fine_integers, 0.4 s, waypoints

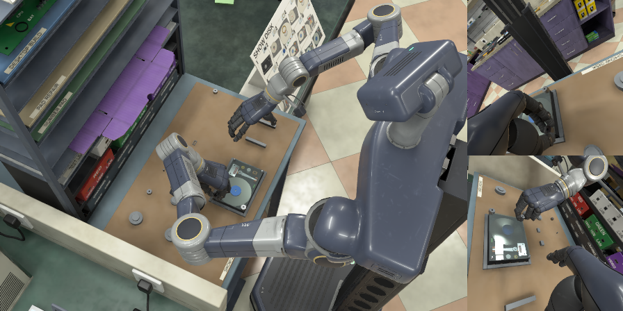R 398 -152 985, 0 0 -100, 64 76 0, 96, tips 15 -18 120, 21 111 122, 4 112 122, -12 113 119, -28 108 99. L 424 67 931, 0 0 -100, 96 28 0, 5, tips 15 -36 124, 24 -57 126, 7 -56 125, -10 -41 57, -22 -41 51. Base. Camera 129 654 2359, 18 -45 -88, -91 -42 3
39825,-15202,98509,-10775,-29492,-21,9600,1512,-1754,12010,2053,11051,12218,394,11246,12187,-1246,11266,11861,-2799,10843,9947,42409,6704,93125,-18821,-25134,24,536,1541,-3584,12419,2435,-5654,12553,673,-5586,12536,-972,-4116,5675,-2155,-4081,5139,0,0,0

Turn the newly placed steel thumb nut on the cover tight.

39800,-15246,98480,-10778,-29493,-19,9600,1517,-1764,12007,2075,11438,11982,397,11249,12182,-1244,11270,11857,-2850,11025,9810,42410,6740,93281,-25715,-17910,-45,0,1542,-4860,12022,2286,-5039,12343,627,-5001,12256,-1019,-4353,5554,-2161,-4190,5031,-6,15,2
